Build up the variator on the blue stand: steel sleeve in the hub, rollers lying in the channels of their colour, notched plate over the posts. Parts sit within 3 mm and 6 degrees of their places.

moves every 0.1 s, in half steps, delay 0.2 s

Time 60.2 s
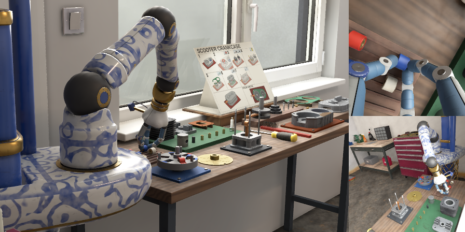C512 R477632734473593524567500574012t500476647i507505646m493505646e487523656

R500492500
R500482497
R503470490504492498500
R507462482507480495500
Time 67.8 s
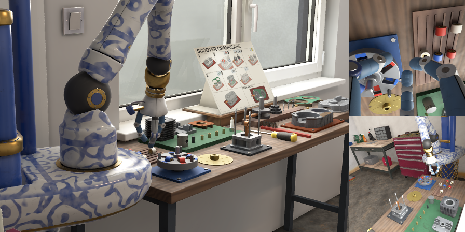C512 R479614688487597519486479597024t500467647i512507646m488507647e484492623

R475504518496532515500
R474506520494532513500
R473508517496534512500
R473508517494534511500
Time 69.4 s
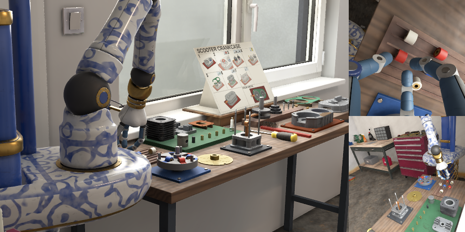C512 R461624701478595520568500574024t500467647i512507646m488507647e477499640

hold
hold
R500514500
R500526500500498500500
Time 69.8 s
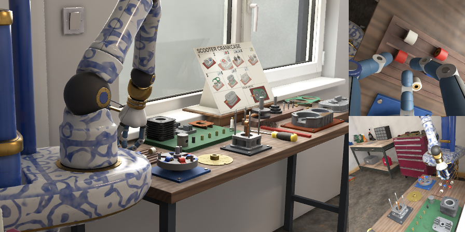C512 R461625701478595521568500574024t500467647i512507646m488507647e477499640

R499530502
R497526503
R497518503
R497512500
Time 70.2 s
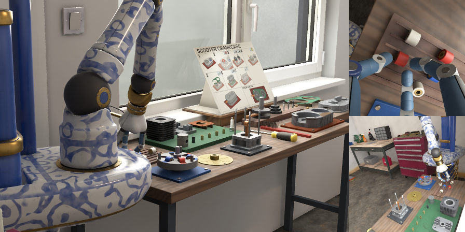C512 R461630701477595520567500574024t500467647i512507646m488507647e479503644

hold
hold
hold
Rt500502499i498499500
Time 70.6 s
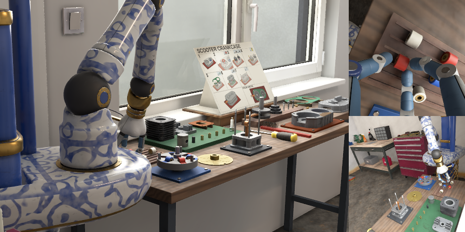C512 R461632702477595520567500574024t500467647i512507646m488507647e479504645

Rt500508500i496498500m505497499
Ri496498500
Rt500507500i495498499m505497499
Rt500506499i495497498m504497498
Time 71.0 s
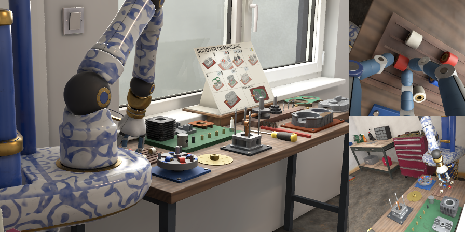C512 R461632702477595520567500574016t500474647i509505647m492505647e479504645

Rt500508498i494496498m506496497
Rt500510497i494496497m506495496
Rt500512496i494495497m506494496
Rt500512495i493493495m506493495
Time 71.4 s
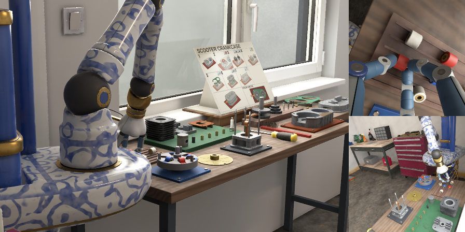C512 R461632702477595520567500574013t500476647i507505647m493505647e479504645

Rt500512495i494492495m506492495
hold
hold
hold
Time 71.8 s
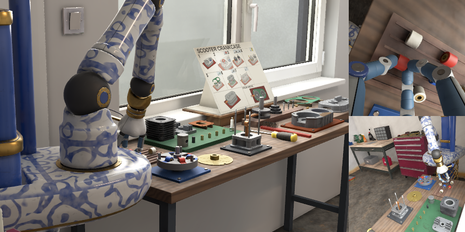C512 R461632702477595520567500574012t500476647i507505647m493505646e479504645

R501492498
R504482498501498498500
R519470492504490498500
R534462487504482495500
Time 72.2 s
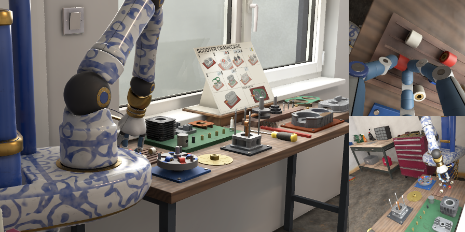C512 R461630701478595521567499575012t500476647i507505646m493505646e479503644

R548460482503476493500
R552464480502472491500
R556470479499470489500e515486466
R557474477496472486500e506488474
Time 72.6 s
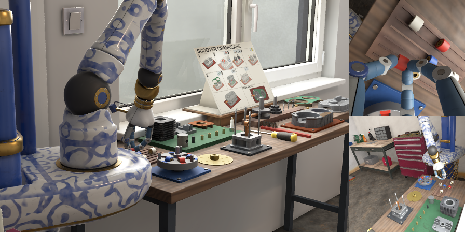C512 R472621697480596519550494586012t500476647i507505646m493505646e482498635

R557478477493474484500e495488483
R560482477490476481500e491490492
R559486478488478480500
R556492479487480481500
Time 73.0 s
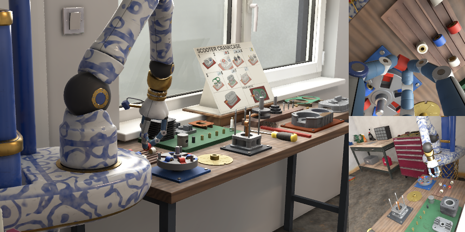C512 R485617692489599510532494595012t500476647i507505646m493505646e482496631

R541502484487484484500
R526512490489488486500
R511512496
R501508498498498496500
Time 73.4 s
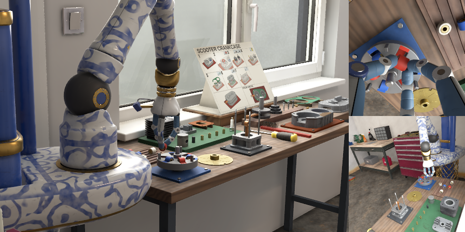C512 R493618688498600501522499598012t500476647i507505646m493505646e481496633

hold
hold
hold
hold
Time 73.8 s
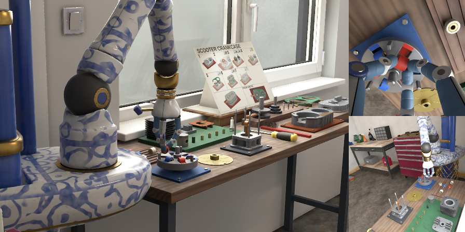C512 R493619688500600500521500598012t500476647i507505646m493505646e480496634

R500508500500498500500
R499514502500496500500
R499518502500496500500
R500518500
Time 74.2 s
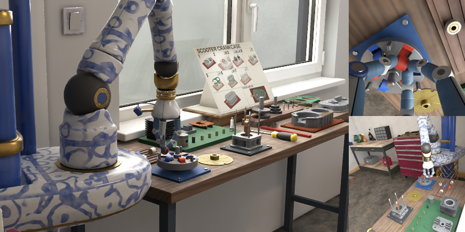C512 R493620688500600500519500598012t500476647i507505646m493505646e481497635

R501518498
R500514500
R500506500
hold
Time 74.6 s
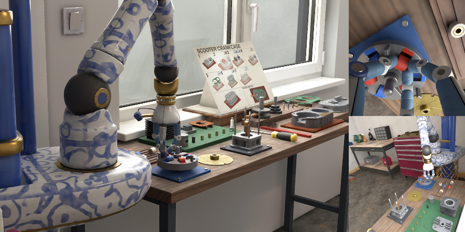C512 R493624688500600500518500598012t500476647i507505646m493505646e482499637

hold
Rt500493500i504502500m496502500
Rt500495499
Rt500496498
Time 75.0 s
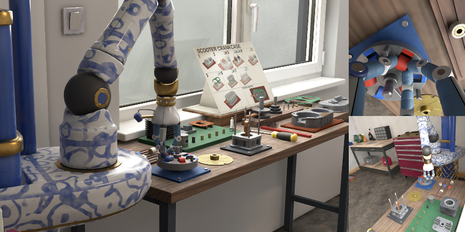C512 R493624688500600500518500598015t500473647i508506646m492506646e482499637

Rt500494499i503502500m497502500
Rt500492500i501501500m499501500
Rt500489501
Rt500491502i499500500m501499500
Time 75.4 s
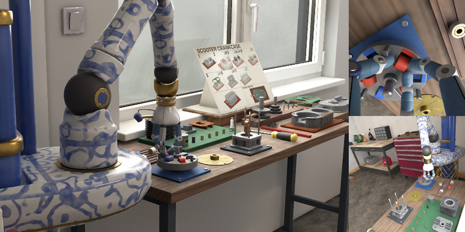C512 R493624688500600500518500598024t500468646i511508646m489508646e482499637

Rt500494502
Rt500501502i499499500
Rt500504502
Rt500506501
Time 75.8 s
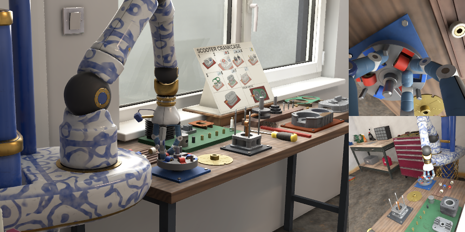C512 R493624688500600500518500598026t500462648i510507646m489507646e482499637

Rt500509499
Rt500511497
R500498500t500508497
R500486500t500502497
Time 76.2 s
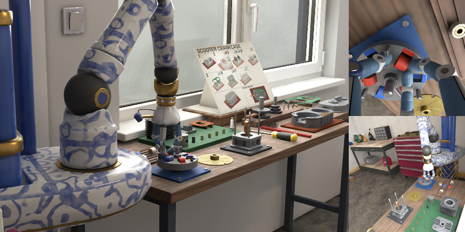C512 R493624688500600500518500598019t500472647i510507646m489507646e482499637

R499474502502502501500t500495500
R490462512507506508500t500494501i501500500
R480460525510512513500m499500500
R473472537513518519500
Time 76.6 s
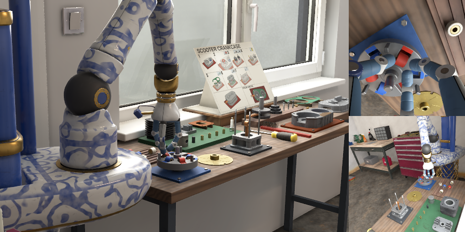C512 R492619689498600502520498598021t500470646i510507646m489507646e481497634

R466488545514522521500
R465500549514524521500
R462506549512524520500i501500500
R461512548508528519500
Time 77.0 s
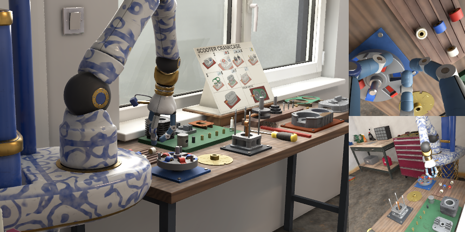C512 R484616700484598515538493592023t500468647i511507646m489507646e484498633

R464518548506530518500
R463524545503532515500
R467528540497530513500
R477526528495526509500
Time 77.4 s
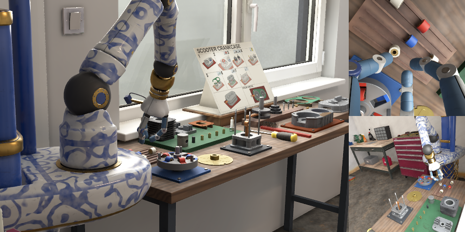C512 R477619710477595521556495583023t500468647i512507646m489507646e486503638

R487522516498518506500
R493514505500510503500
R497508503
hold
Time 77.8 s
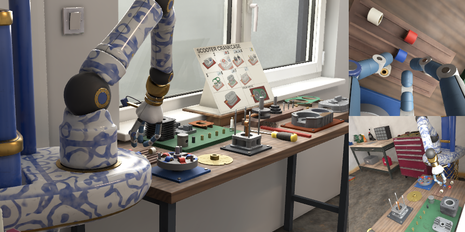C512 R473624714475594523568500574023t500468647i512507646m489507646e485507643

hold
hold
R500512500498498499500
R500526500
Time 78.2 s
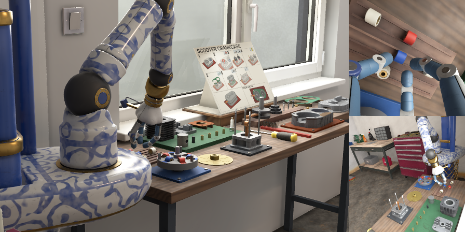C512 R473625714475594523567500574023t500468647i512507646m489507646e485507644

R499530502
R499524502
R497518500
R499512502
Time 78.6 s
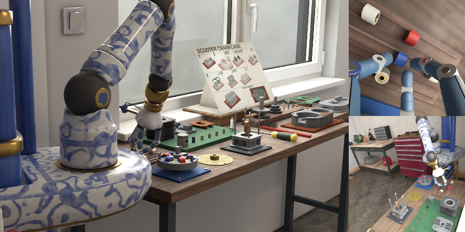C512 R473630714475594522567500574023t500468647i512507646m489507646e486510647

R499506502
hold
hold
hold
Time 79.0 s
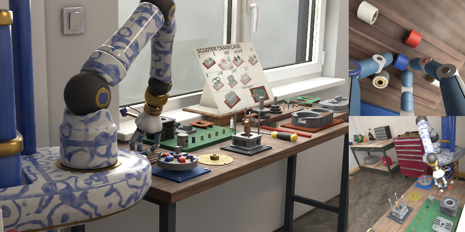C512 R473632715475594522567500574023t500468647i512507646m489507646e486511647

hold
Rt500507500i496498500m504498500
hold
Rt500507500i496498500m504498500
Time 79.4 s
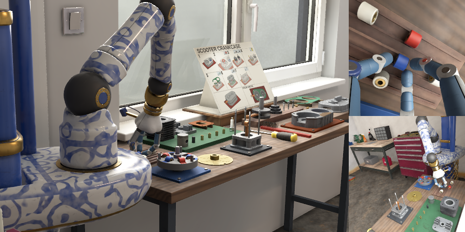C512 R473632715476594522567500574019t500471647i510506646m490506646e486511647

Rt500505500i496497499m504497499
Rt500507499i495496498m505496498
Rt500508499
Rt500509498i494495497m505495498
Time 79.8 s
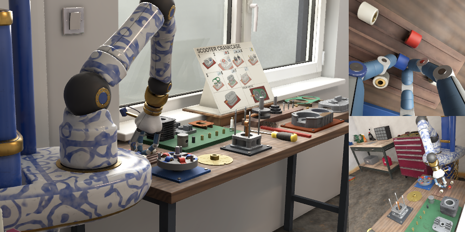C512 R473632715475594522567500574013t500475647i508505647m492505647e486511647

Rt500510497i494494496m505494497
Rt500511496i494493496m506492496
Ri494492495
hold
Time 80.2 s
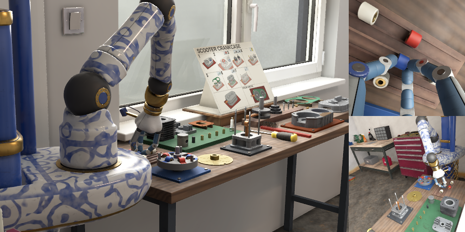C512 R473632715475594522567500574013t500476648i508505647m493505647e486511647

hold
hold
R500492500
R503482497500502500500
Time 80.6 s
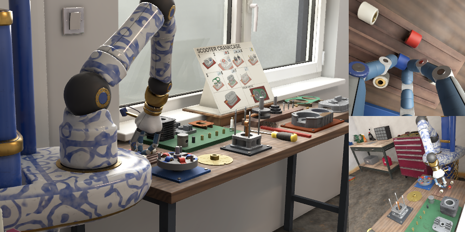C512 R473632715475594522567500574012t500476648i507505647m493505647e486511647

R513466490499510502500
R524452483495518503500
R537452473490524502500
R546460468487528500500
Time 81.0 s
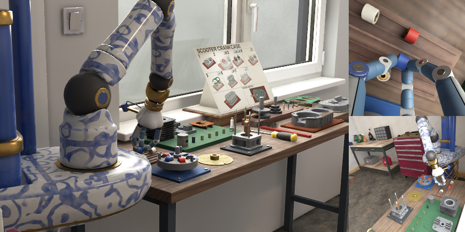C512 R476624712476595522574503568012t500476648i507505647m493505647e485507643

R552468465486528499500
R553474463484528495500
R557478461482526490500
R557484461480524486500
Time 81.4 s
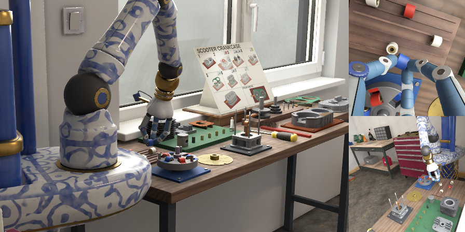C512 R486618705481597517585507552012t500476648i507505647m493505647e482500638

R558492460480522484500
R554500462481520482500
R540508473484516485500
R523514485487512487500
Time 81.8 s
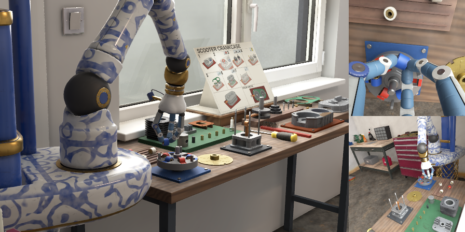C512 R500616695495600504594503535012t500476648i507505647m493505647e477498638

R508514493
R501510498498502496500
hold
hold
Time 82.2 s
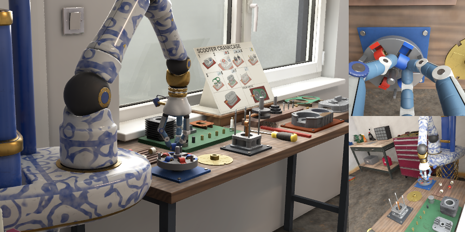C512 R502618694500600500595500531012t500476648i507505647m493505647e475499641

hold
R500506500500496500500
R500516500
R502520501
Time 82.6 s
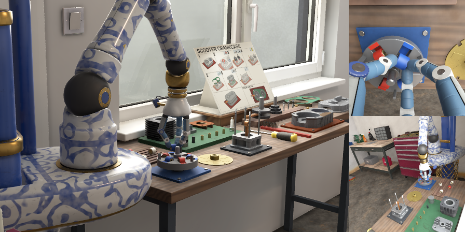C512 R502620694500600500595500532012t500476648i507505647m493505647e476500642

R500520500500498500500
R500516500
R500512500
R500508500
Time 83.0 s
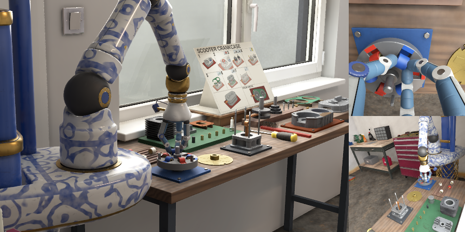C512 R502623694500600500594500533012t500476648i507505647m493505647e477502644

hold
Rt500502498i497498498m503498497
Rt500503497i495496497m503497497
Rt500504497i494495496m504496497
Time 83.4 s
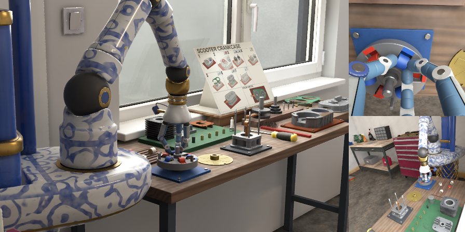C512 R502624694500600500594500533012t500475648i507505647m493505647e477502644

Rt500496498i504501500m496501500
Rt500495499
Rt500494499m496502500
Rt500492501i504502500m496503501
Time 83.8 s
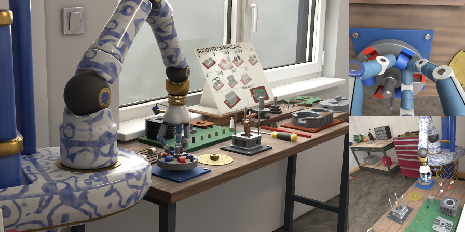C512 R502624694500600500594500533017t500471646i509505646m491505646e477502644

Rt500495502i504502501m499501501
Rt500498502i501501501m501500501
Rm502500501
Rt500501500i498499500m503500500
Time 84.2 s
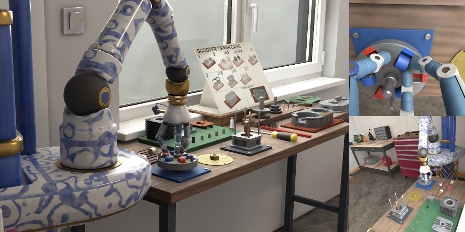C512 R502624694500600500594500533026t500465648i513507647m489507647e477502644

R500500500m504500500
hold
Rm501500499
Rm499500499
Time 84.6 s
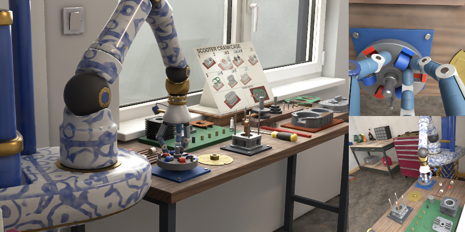C512 R502624694500600500594500533023t500466647i511507647m492507647e477502644

Rm497500500
Rt500501500
R500494500
R500484500t500502500
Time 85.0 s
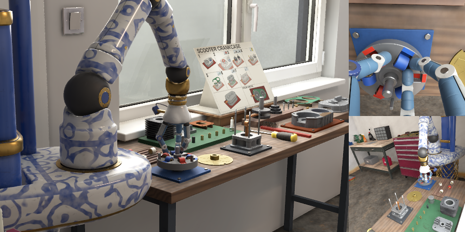C512 R502624694500600500594500533023t500466647i511506647m490506647e477502644

R491474505503498503500m499500500
R471470520508494509500i501500500
R451474535511488514500t500500499m499500500
R439486543516484515500
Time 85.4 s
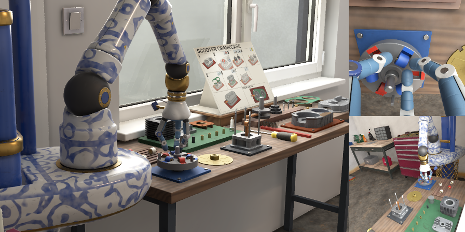C512 R498619697496600504593502536023t500468647i511506647m489507647e476500641

R432494548517480517500
R431500550520478516500
R434506549520478514500
R431508550518476512500
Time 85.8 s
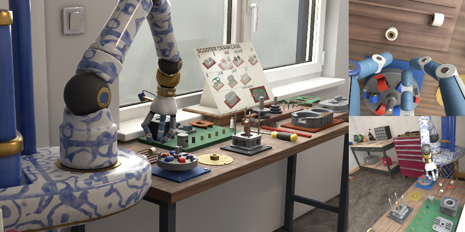C512 R483618708483597515586507550024t500467646i512506647m489507647e479500641

R434512547516474508500
R439518543516472503500
R450522536513472500500
R467520525510478498500
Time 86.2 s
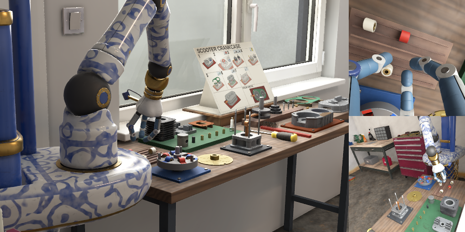C512 R469621718476594522574503567024t500467646i512506647m489507647e480505645

R483516512505484497500
R492512504
R499506502
hold
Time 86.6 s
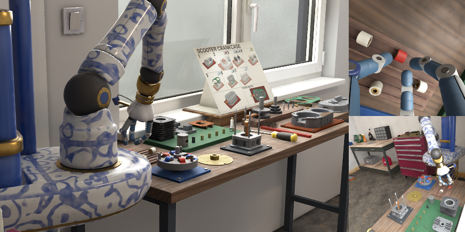C512 R466624721475594522567500574024t500467646i512506647m489507647e480508648

hold
hold
R501514498502500501500
R500526500
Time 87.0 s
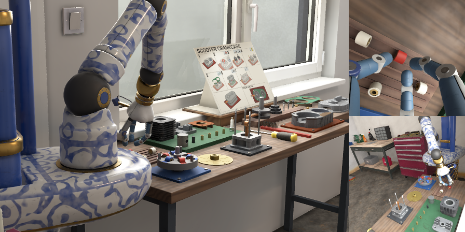C512 R466625721475594523567500574024t500467646i512506647m489507647e481509649

R497530500
R496526502
R497518500
R499510502
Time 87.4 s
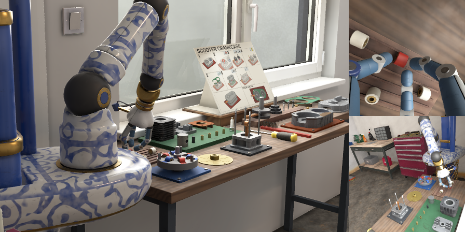C512 R465631721475594523567500574024t500467646i512506647m489507647e482512651

R500506500
R500502500
hold
hold
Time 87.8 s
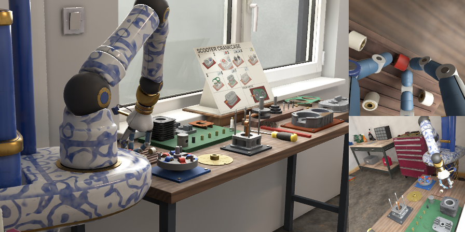C512 R465632721475594523567500574024t500467646i512506647m489507647e482513652

hold
Rt500506501i495498499m505497499
hold
Rt500507500i495498499m505497499
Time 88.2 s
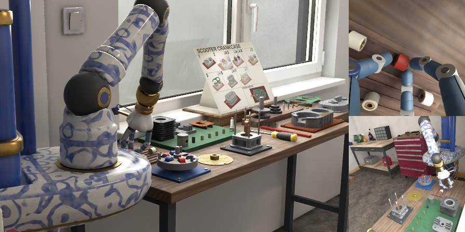C512 R465632721475594523567500574022t500469647i511506647m489506647e482513652

Rt500506499i496498499
Rt500509498i497498499m504497498
Rt500509498i495496498m506496497
Rt500510498i495495498m507495496
